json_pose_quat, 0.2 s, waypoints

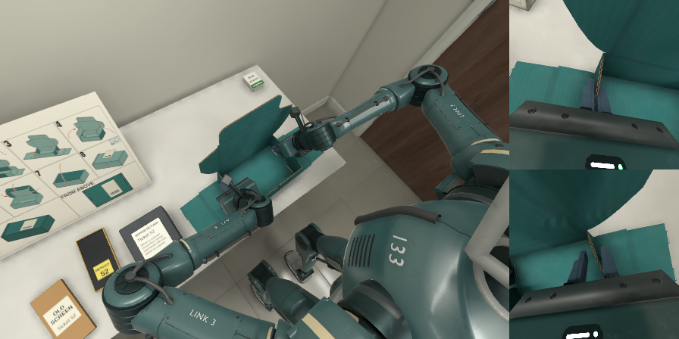R 455 -102 53, 45 5 -89, 4 -100 -3, 25. L 447 124 27, 70 2 -71, 3 -100 0, 2. Base. Camera 239 273 750, 25 -33 -91, -59 -80 13
{"right": {"position": [0.455, -0.102, 0.053], "rotation": [0.019, -0.972, -0.018, -0.233], "gripper": 0.025}, "left": {"position": [0.447, 0.124, 0.027], "rotation": [0.006, -0.926, -0.015, -0.378], "gripper": 0.002}, "base": [0.000, 0.000, 0.000]}

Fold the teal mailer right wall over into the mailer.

{"right": {"position": [0.438, -0.120, 0.090], "rotation": [0.047, -0.985, -0.019, -0.162], "gripper": 0.064}, "left": {"position": [0.446, 0.124, 0.023], "rotation": [0.006, -0.923, -0.013, -0.384], "gripper": 0.000}}
